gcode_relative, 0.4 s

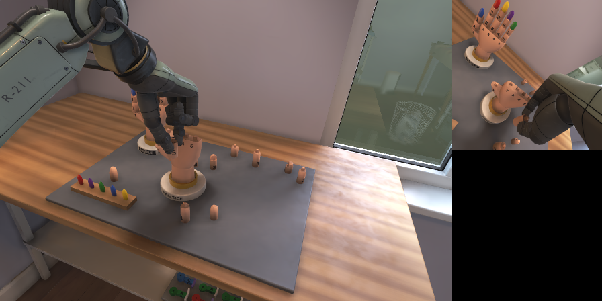R 532 -124 941, -2 -17 -99, 100 -7 -1, 3, tips 19 41 148, 21 71 150, 8 53 76, -14 51 67. Base. Camera 143 -391 1206, 79 32 -52, 40 -91 6

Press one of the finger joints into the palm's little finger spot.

G91 G1 X53.3 Y-8.3 Z27.3 A-0.2 B0.1 C-26.4 S0.0
